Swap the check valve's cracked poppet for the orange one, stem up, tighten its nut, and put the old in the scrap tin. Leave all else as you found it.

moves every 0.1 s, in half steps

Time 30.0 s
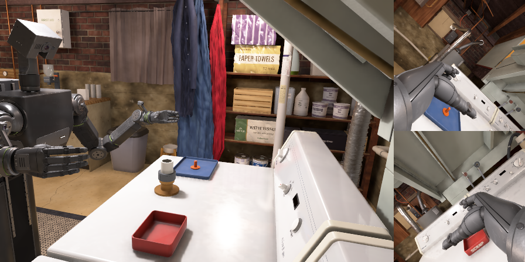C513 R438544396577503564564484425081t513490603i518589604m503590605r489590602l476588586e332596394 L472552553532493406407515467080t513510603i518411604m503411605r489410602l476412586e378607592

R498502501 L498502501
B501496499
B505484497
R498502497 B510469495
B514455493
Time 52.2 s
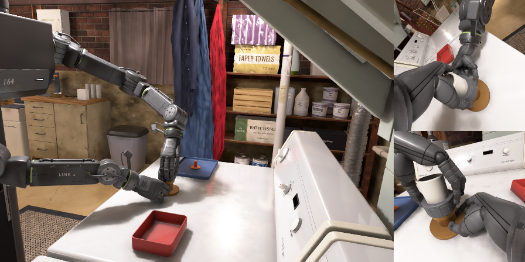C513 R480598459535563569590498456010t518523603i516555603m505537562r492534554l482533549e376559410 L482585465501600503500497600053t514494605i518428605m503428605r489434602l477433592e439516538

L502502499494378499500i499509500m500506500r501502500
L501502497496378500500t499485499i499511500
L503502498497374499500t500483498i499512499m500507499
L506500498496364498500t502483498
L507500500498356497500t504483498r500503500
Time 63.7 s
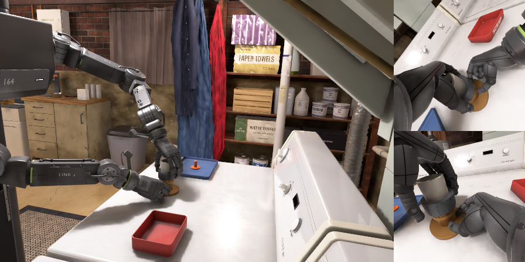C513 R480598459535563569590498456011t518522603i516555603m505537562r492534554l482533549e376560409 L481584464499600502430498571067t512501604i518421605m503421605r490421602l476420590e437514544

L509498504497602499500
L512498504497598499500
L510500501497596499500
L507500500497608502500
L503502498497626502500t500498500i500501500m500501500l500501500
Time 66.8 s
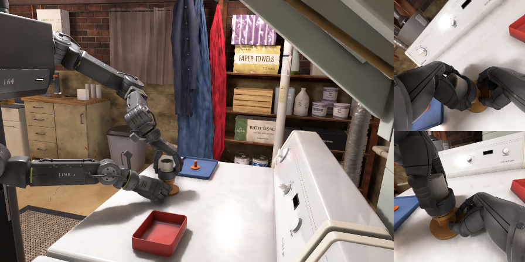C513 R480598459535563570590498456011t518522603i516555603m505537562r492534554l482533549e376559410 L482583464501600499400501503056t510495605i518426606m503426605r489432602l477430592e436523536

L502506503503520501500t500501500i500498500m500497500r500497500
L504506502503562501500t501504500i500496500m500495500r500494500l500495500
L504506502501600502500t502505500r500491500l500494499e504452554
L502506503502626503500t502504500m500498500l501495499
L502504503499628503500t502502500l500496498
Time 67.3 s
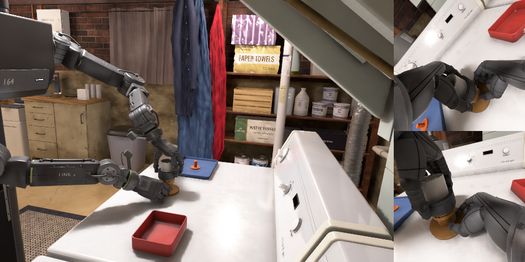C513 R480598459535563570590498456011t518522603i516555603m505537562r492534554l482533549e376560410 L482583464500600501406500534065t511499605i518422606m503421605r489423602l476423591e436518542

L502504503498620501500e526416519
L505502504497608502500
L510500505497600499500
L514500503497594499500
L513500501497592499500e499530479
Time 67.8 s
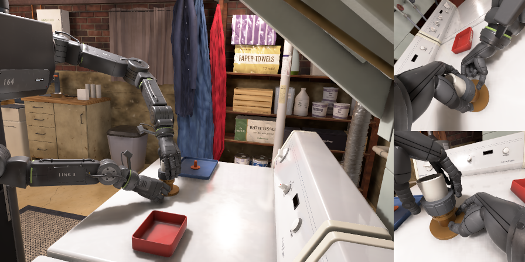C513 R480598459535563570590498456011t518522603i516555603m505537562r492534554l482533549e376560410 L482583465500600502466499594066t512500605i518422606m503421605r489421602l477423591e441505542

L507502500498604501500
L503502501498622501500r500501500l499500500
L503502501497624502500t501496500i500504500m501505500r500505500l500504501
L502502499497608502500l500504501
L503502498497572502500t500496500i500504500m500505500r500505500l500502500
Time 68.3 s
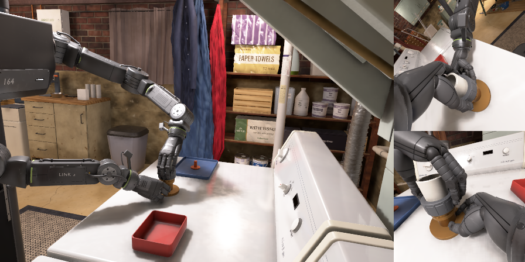C513 R480598459535563569590498456011t518522603i516555603m505537562r492534554l482533549e376559410 L482583465501600500541500591060t513497605i518425606m504424605r489425602l478428593e443514530

L503504501500534500500t500496500i500504500m500505500r500504500
L503504501502488499500t500499500i500499500m499500500r500504500l499499499
L504504502503444501500t500489500i500503500m500502500l499499499e492486555
L504504502501408502500t501475497i499511499m500505499l499498499
L504504502500380500500t503462492i499519498m500509498l499497498
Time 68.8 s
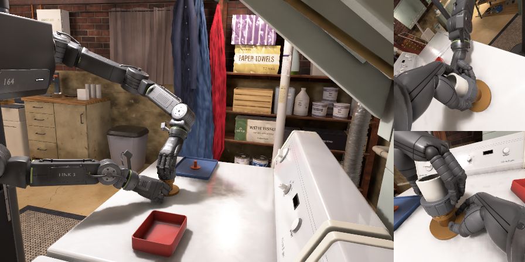C513 R480598459535563570590498456011t518522603i516555603m505537562r492534554l482533549e376560409 L482583465501600501533499594053t511494605i518428606m503428605r489430602l478432593e442514532

L503504501499372498500m500509498l499497498e487450581
L502504499497378499500t504468493m500512498r500504500l499500498
L500504496496392500500t503476496i499516499m501509499l499501498e491472541
L498504494494392502500t502483498i499512500m501507500e474528533
L500504496496378500500t501488499i500509500m501506500
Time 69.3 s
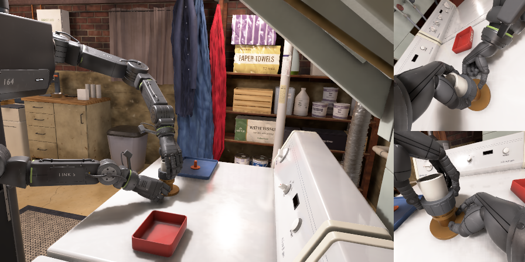C513 R480598459535563570590498456011t518522603i516555603m505537562r492534554l482533549e376560409 L482583465500600502454498589052t510492604i518427605m503427605r489433602l477433592e440508543

L505504497496362498500t504491500i500507500m500505500
L506502498498350497500t507493500i500506500m500505500
L506502498497358495500t504496500i500503500m500502500e491562449
L506502498500382496500t499499500i499500500m500499500r500499500
L504502500501420497500t498500500i500499500l500499500
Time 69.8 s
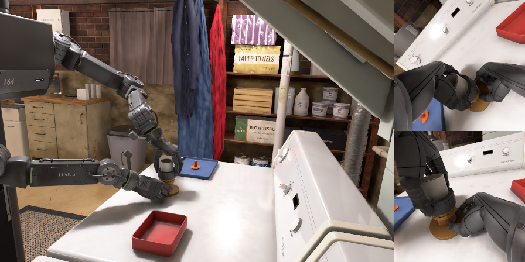C513 R480598459535563569590498456011t518522603i516555603m505537562r492534554l482533549e376560409 L482583465500600499401500516055t509494604i518426605m503427606r489433602l477433591e435523539

L504504500502460499500t499501500i500498500m500498500r500498500l500498500
L504504502502506499500t500501500i500497500m500497500r500497500l500497500
L504506502501550502500t501502500i500497500m500497500r500496500l500497500
L504506502501590502500t503507500i500495500m500495500r500490500l500491499e501458551
L502506503501620502500t504506500i500497500m500498500l500490498
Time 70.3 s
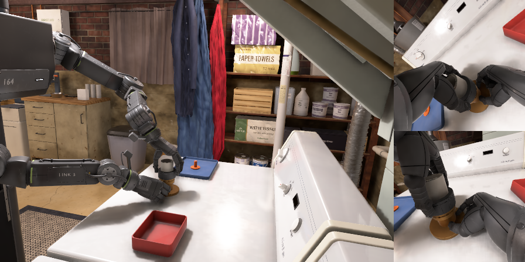C513 R480598459535563570590498456011t518522603i516555603m505537562r492534554l482533549e376560410 L482583464501600500401501514060t508496604i518423606m503423606r489429602l476429591e435522539

L502504503501632502500t503503500i500499500
L502504503498628501500t502500500
L505502504498616501500
L508500505497606499500t501499500
L512500504497600499500
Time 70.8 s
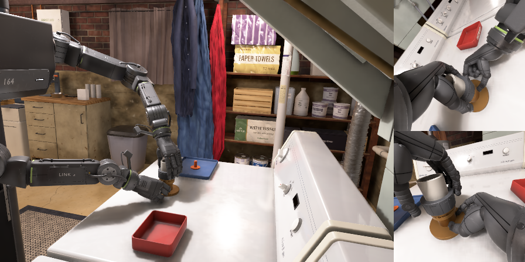C513 R480598459535563569590498456011t518522603i516555603m505537562r492534554l482533549e376560410 L481583465500600502452498588066t512500604i518421606m503421606r489421602l477420590e439509544

L511500503497600499500r501500500
L509500499497612502500
L504502500497628502500t500498500m501501500r500501500l500504502e519530424
L503502498497624502500t500494500i500504500m501505500r500505500l500507502
L502500496497606502500
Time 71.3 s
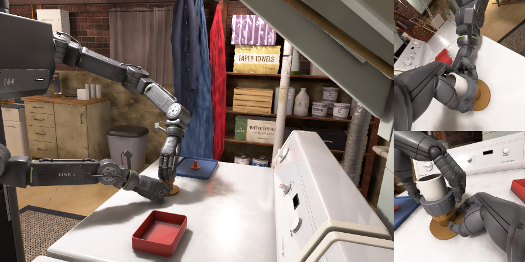C513 R480598459535563569590498456011t518522603i516555603m505537562r492534554l482533549e376559410 L482583465501600501528499596062t512498604i518422606m504423606r489423602l476423591e442513533

L503500498498572501500t500494500i500504500m500505500r500505500
L503502501t500499500i500504500m500504500r500504500l500501500
L503504501501516502500i500504500
Lt500493500i500501500r500504500l500503500
Lt501478498i500508500m500504499
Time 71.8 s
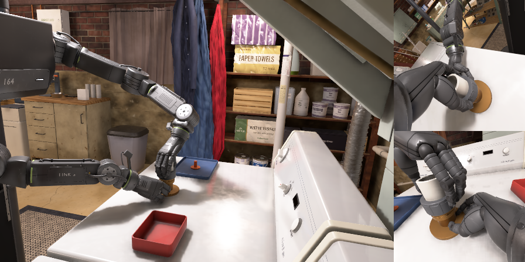C513 R480598459535563570590498456011t518522603i516555603m505537562r492534554l482533549e376559410 L482583465500600499557500582056t513496604i518427606m504428606r490429602l477427592e444514524

Lt502464493i500515499m500508498
hold
L503506501500494500500t501471495i499513499
L503506501500480500500t501477497i499510499m500506499
L503506501500452500500t500482499i499507500m500504500
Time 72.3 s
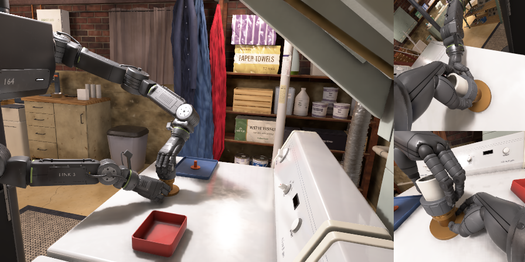C513 R480598459535563570590498456011t518522603i516555603m505537562r492534554l482533549e376559409 L482583465500600500554500584052t513493604i518428605m503428605r490431602l477430592e444514525

L503506501500420500500t500488500i500504500m500503500e485486578
L503506501502388499500t500492500i500502500m500502500
L503506501500372500500t501493500
L503506501497376499500t501487499i499507500m500505499
L500504500494388499500t502479497i499512500m500508499
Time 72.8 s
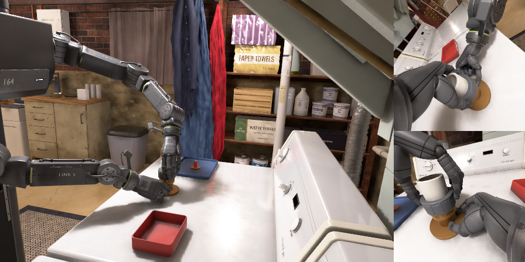C513 R480598459535563570590498456011t519523603i516555603m505537562r492534554l482533549e376560410 L482583465501600503487497599054t512493605i518426605m503427605r490431602l477430592e441509540

L499506498494398502500t502476496i499514499m500509499e483498537
L500506496496390500500t502478497
L502504496497376499500t503480497m501510499r500502500l500502500
L506504498498360497500t505483499i500510500m501508500
L507502500497356495500t505488499i500507500m501506500l500501500e482574464
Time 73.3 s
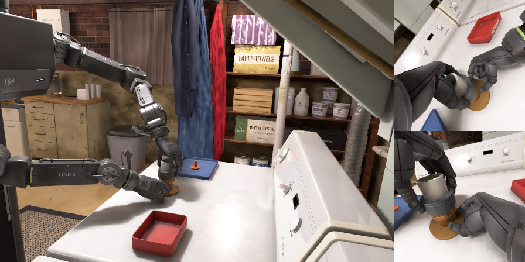C513 R480598459535563570590498456011t518522603i516555603m505537562r492534554l482533549e376560409 L482583465498600502427497568052t509491604i518426605m503426605r489432602l477431592e437515544

L507502500497374495500t501496500i500502500m500502500r500500499l500499500
L506504498500402496500t498500500i499500500m499500500r500498500l500498500
Lt498501500i499499500m499498500r500497500l500497500
L506504501501482497500t499501500i500498500m500498500r500497500l500497500
L504504502502530499500t501501500i500497500m500497500r500497500e503480519
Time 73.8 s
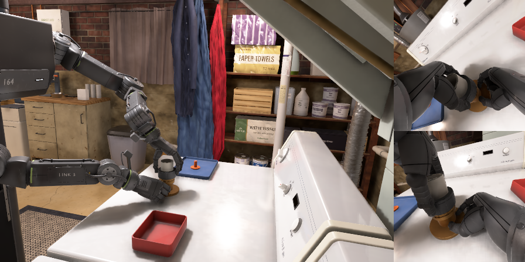C513 R480598459535563570590498456011t519522603i516555603m505537562r492534554l482533549e376560410 L482583465500600500400500503056t508494604i517425605m502425606r489430602l477429592e436524536

L504504502500570500500t502506500i500494500m500494500r500492500l501496500
L504506502501606502500t503507500i500497500m500496500r500492500l501494499
L502506503501626502500t503505500m501499500e511434547
L502506503500628500500t502501500i500501500l500496499
L502502503498618501500
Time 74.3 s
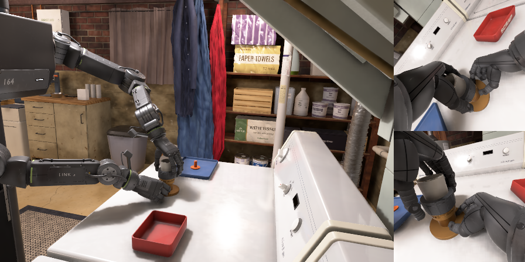C513 R480598459535563569590498456011t518522603i516555603m505537562r492534554l482533549e376560410 L481583465500600502423499564067t512501604i517421605m503421606r489421602l477422590e437514544

L507500503497606499500
L510500505497598499500
L513500501497596499500t501500500
L510500501498598501500
L506502498497614502500
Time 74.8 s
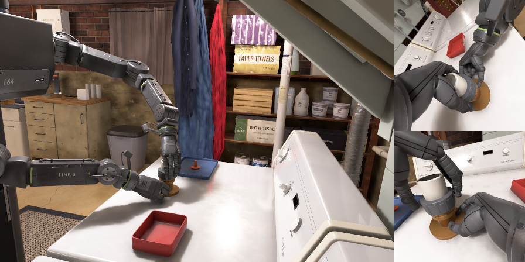C513 R480598459535563570590498456011t518522603i516555603m505537562r492534554l482533549e376560409 L482583465501600502483498599066t513500604i517421605m503421606r489421602l477422590e441508541

L503502498497626502500t500496500i500503500m500502500r500503500l500503501
L502502499497618502500t500494500i500505500m500504500r500505500l500505501
L502502499497594502500i500505500m500504500r500505500l499505501
Lt500495500i500505500m500505500r500505500l499501500
L504504500500516500500t500499500i500504500m500505500
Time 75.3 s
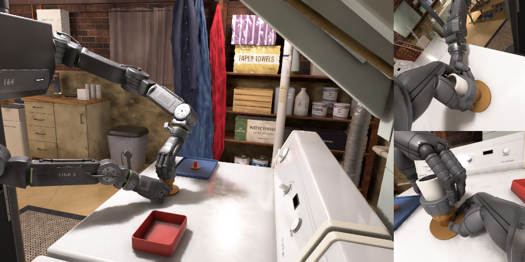C513 R480598459535563570590498456011t518522603i516555603m505537562r492534554l482533549e376560410 L482583465500600499552500585057t513496604i517427605m503426606r489427602l477430593e444514527

L504504500502470499500t500489500i500505500m500502499r500504500l499499499
L506504501502430499500t500474497i500511500m500504499l499499499
L504504502502394499500t502461491i500518498m500507498l499499499e479478591
L504504502500374500500t503466493i499517498m500507499l500498498
L503504501497374499500t503470494i499518498m500510499r500503500l500500498
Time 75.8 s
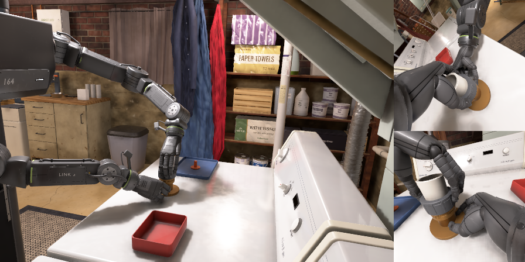C513 R480598459535563569590498456011t518523603i516555603m505537562r492534554l482533549e376559409 L482583466501600503508497600052t513491604i519426605m503426605r489430602l477431593e441512538

L502504499496384500500t502477497i499515499m500508500
L501504497494392502500t501484498i499512500m500506500
L500504496496388500500t500489499i499509500m500504500
R499536503 L502504496496380500500t501493500i499507500m500503500
L505504497496368498500t503494500i499506500
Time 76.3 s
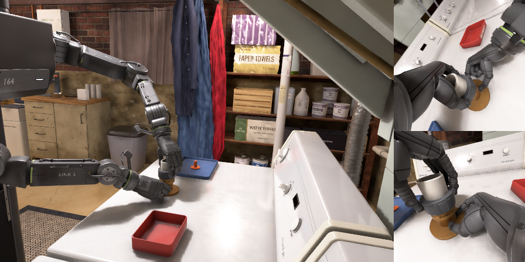C513 R480598459535563570590498456011t519522603i516555603m505537562r492534554l482533549e376559409 L482583465499600501435498576054t510492604i518426605m503425605r489432602l477432591e438510545

L509504499498358497500t505491500i499509500m501506500e484574463
L509502499498356497500t505485499i499512500m501507500e495568439
L506502498499358498500t505476497i499516499m500509499r500503500e519532417
R498536504 L505502497500382500500t504475496e545474415
L504502500502414499500t502476496r500503500e562426418
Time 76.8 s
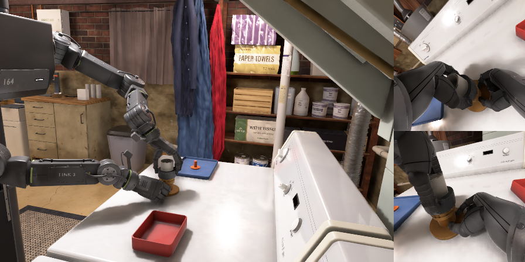C513 R480598459535563570590498456011t519522603i516555603m505537562r492534554l482533549e376560409 L482582465500600498400500491052t514492605i517427605m503427606r489434602l477432591e438520534

L507500503504448500500t502478497m501507499r501501500e553422441
R498536504 Lt503480497i500513499
Lt502482498i500512499m501506499
Lt501483498r500501500
Lt500484498
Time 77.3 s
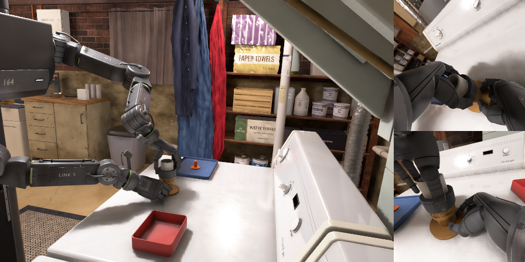C513 R480598459535562570590498456011t519522603i516555603m505537562r492534554l482533549e376560410 L482582465501600500405501469053t514493605i517427605m503427605r490434602l477432591e445511527

Li500510500m501505500
Lt500485499m501504500
Lt500486499r500499500
L507506503t499485499
L509508504t499484498i499511499r500501500
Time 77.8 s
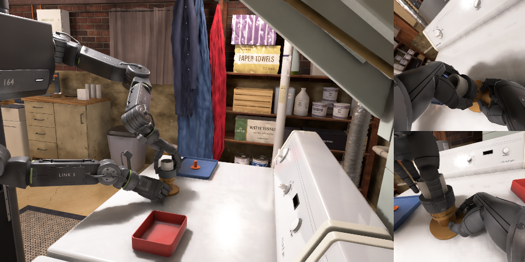C513 R480598459535562570590498456011t519522603i516555603m505537562r492534554l482533549e376560409 L482582465500600500405501469053t514493605i518427605m503427606r489433602l477432591e445511527

Lt500483498m500505499
Lt501482498
Li500509500
L507506503t501483499i500508500m501503500r500499500
Lt500484499m501502500
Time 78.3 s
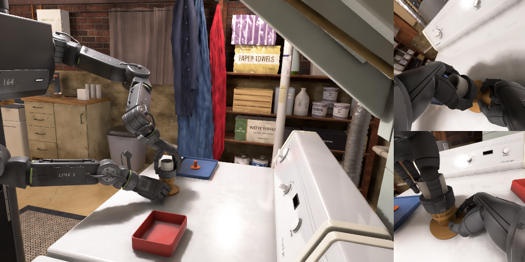C513 R480598459536562570590497456011t519522603i516555603m505537562r492534554l482533549e376560410 L483582465500600500405500469053t513494604i517428605m503428605r489434602l477432591e445511526

hold
L508508502t500491500i500504500m500502500
Lt500499500i500501500m499500500r500501500e503490498
L507510503t500501500i500499500m500499500r500499500l500499500e505486497
Lt500501500i500498500m500498500l500498500e508478495
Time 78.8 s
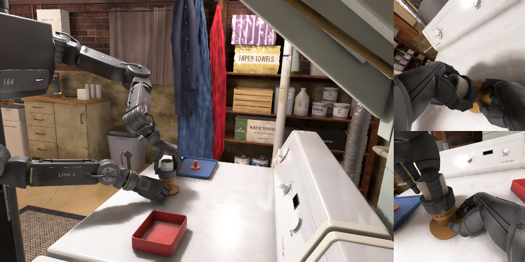C513 R480598459536562570590497456011t519522603i516555603m505537562r492534554l482533549e376560410 L483582465500600500405500469056t513497604i518428605m503428605r489434602l477432591e445511526

R498526504 L506494501t500501500i500497500m500497500r500497500l500497500e511468495
R497506502t494493502i497509503r500499501 L506468501t500501500i500497500m500497500r500497500l500497500e517444497
R490480492t494490502i497511502l500500501 L504442502497500499500t500506500i500492500m500492500r500488500l500492499e519420504
R481454470t494489501i497512502m500500501 L501422509492500498500t500511500i500492501m500489500r500485500l500488497e517404515
R477426456t495493500i497511501 L493426519482500495500i500494500e507406541
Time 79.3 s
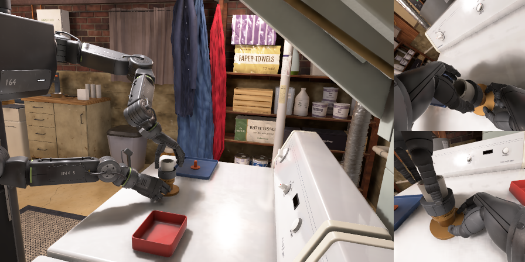C513 R479596458534564569590500456023t514514605i514564605m505536562r492533555l482532550e374560408 L484576466501600499405500469072t513504605i518419606m503419606r489422603l477422590e448500526

R478402464t498493500i498507500e489498441 L486446530473500491500t500504500i500496500r500492500l500493497
R483398485t500497500i500502500e511492443 L480472539465500489500
R494410502t500496500i500504500e529484449 L481492545459502488500r500498500
R500436507i500502500e534484457 L483506548455502488500t500499500
R502464506e529486467 L486510549454502487500
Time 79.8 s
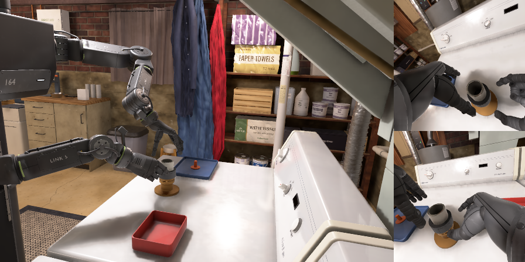C513 R476577454534565569590500456033t512508604i513571605m505537563r492533555l482533550e375559397 L482569472508597476405501470080t513507604i518416606m503414605r489414602l477415587e444494542

Re518490477 L485510547454500487500
R497494499 L482510547455500486500
L479510546455500486500
L479512546455502486500
L481512545455502486500
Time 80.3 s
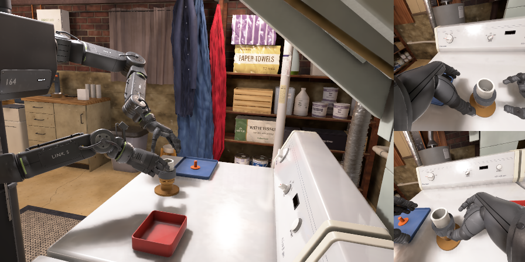C513 R477575454533564569590500456034t512507604i512571605m505537563r492533555l482533550e377558394 L479570481517583447405500470079t513507604i518416606m503414605r489414602l477415587e431500561

L484512543458502486500
L487510536465502489500
L491508523
hold
hold
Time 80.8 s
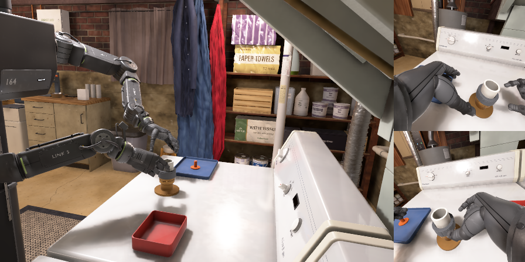C513 R477575454533564569590500456034t512507604i512571605m505537563r492533555l482533550e377558394 L477571487521569430404500471079t513507604i518416606m503414605r489414602l477415587e421504569

hold
hold
hold
R497502499
L494500499
L493498497
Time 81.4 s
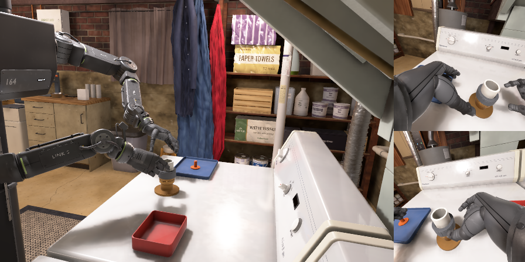C513 R477575454533564569590500456034t512507604i512571605m505537563r492533555l482533550e377558394 L477571487521568430404500471079t513507604i518416606m503414605r489414602l477415587e420504569

L492498495
hold
hold
hold
R506502513
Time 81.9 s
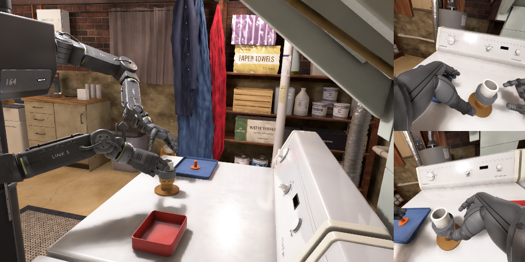C513 R477575454533564569590500456034t512507604i512571605m505537563r492533555l482533550e377558394 L477570487521568430404500471079t513507604i518416606m503414605r489414602l477415587e420504569

R513504528t500502500
R518504540t500501500i500499500
R519504542 L497502499
R517502539
R515502531t500503500i500498500
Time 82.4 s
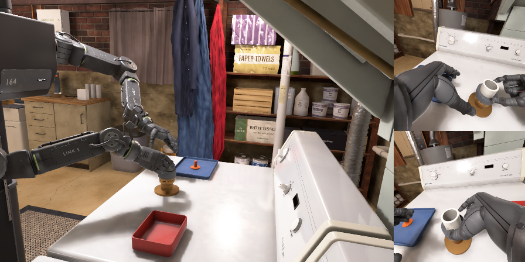C513 R480576461533565569590500457033t512508604i512571605m505537563r492533555l482533550e381558401 L477570487521568430404500471079t513507604i518416606m503414605r489414602l477415587e420504569

R508500521t500505500i500495500
Rt500505500
Rt500504500i500495500
Rt500504500i500495500
Rt500504500i500495500
Rt500502500i500497500
Rt501509499i501491499m500500498r499501499l501500499
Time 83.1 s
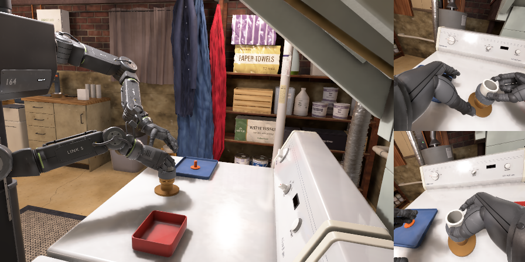C513 R482576464533564569590500456023t513515604i513564606m505536561r492534554l482533550e382558404 L477570487521568430404500471079t513507604i518416606m503414605r489414602l477415587e420504569

Rt501516497i502484496m500500497r500500497l501500498
Rt501518496i502482495 Lm500501500
Rt501519496i502480495m500500497r500500498l501500498 Lt500501500i499498499m500512499r500506500l500501501
Ri502481496r500500498l501500498 Lt500502500i497496499m500536487r500531495l501517505
Rm500500497r500500498 Lt500503499i496495498m501545467r502548476l504542497
Rr500500498l500500498 Li496496498m502533461r502542457l506550474
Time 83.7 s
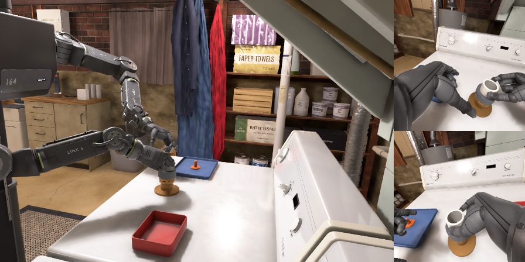C513 R482576464533564569590500456022t513515604i512563605m505537557r492533551l483533547e382558404 L477570487521568430404500471063t513510603i514412604m504457583r490456588l479447590e420504569

Lm502513471r503521463l504532461
Rm500500498r500500498l500500498 Ll501511468
Li500499500l500500487
Lr500500496l500499495
Rm500501498r499501499l500501499 Lr500499496
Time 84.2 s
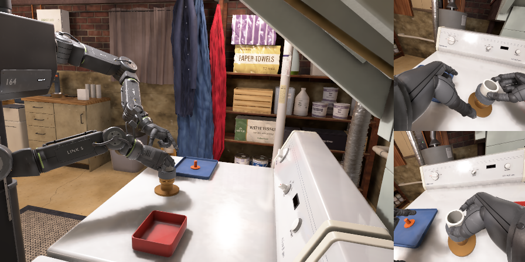C513 R482576464533564569590500456022t513515604i512563605m505537555r492533549l483533544e382558404 L477570487521568430404500471061t513510603i513410604m506463563r492467558l482468552e420504569

hold
R499494498 Lt500489502i500505502
R499482498 Lt500484502i500511502
R499464498m500500499r500501499l500501499 Lt500485501i500511501
R497444499e527488476 Lt500489500i500512500
R489438483e528486454 Lt500490500i500510500
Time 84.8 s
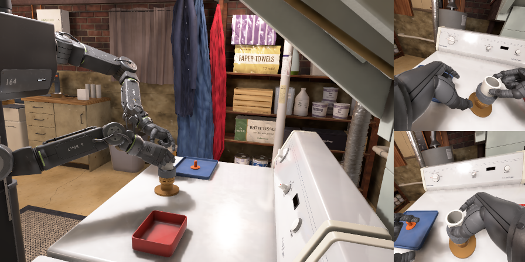C513 R482571464533565569590500456023t512515604i512562605m505538553r492535548l482534543e383557403 L477570487521568430404500471037t513494605i513424605m506463563r492466555l482467551e420504569

R477442456e518484423 Lt500488500i500512500
R461462423e488488406 L499506487t500487500i500511500e501512494
R449480397 L502518466i500511500e508530483
R446496395 L506528449t500499499i500505499l501500499e516546469
R453502407 L508532441t501487496i502517496m500500498r500500498l501500498e520550461
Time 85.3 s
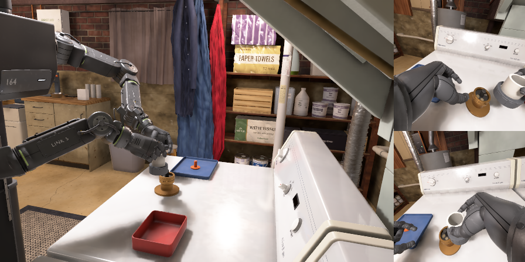C513 R475563450534565569590500456023t512515604i512562605m505538552r492535547l482535543e380555385 L477572483521568430404500472015t513480605i513440605m506463563r492466555l482467550e421508567

R467504433 L509528450t500500499i500502500m499500500r500501500l500500499
R480504461 L505520466t501488497i501511497m500500499r500500499l500500499
Lt499504502i498495502m500500501r500500501l500500501
Lt500495499i500506498m500500499r500499500l501500500
R496502498 Lt499506502i499494502m500500501r500500501l500500501
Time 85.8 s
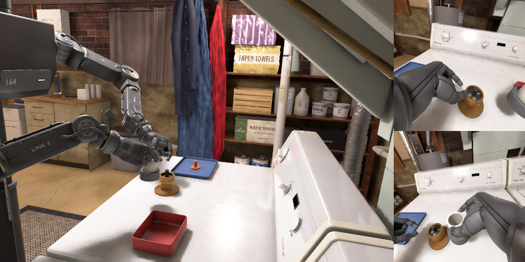C513 R471564441533564569590500456023t512515604i512562605m505538552r492535547l482535543e375554378 L479576476521568430404500471005t513474604i513448604m505463562r492466555l482467550e424514562

hold
hold
hold
hold
hold
L502514485498500501500
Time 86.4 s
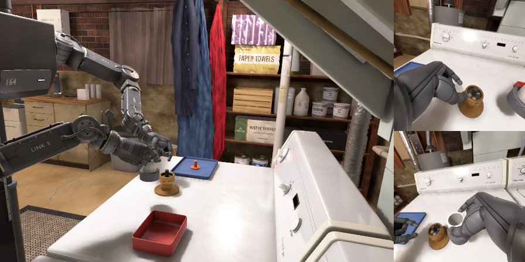C513 R471564441533564569590500456023t512515604i512562605m505538552r492535547l482535543e375554378 L479576476521568430404500471011t512478605i513444606m505463563r492466555l482467550e424514562

R497500499 L508524471e506530475
L513534456e513538464
L515534453
L513528456
L510518463t500496500i500504500
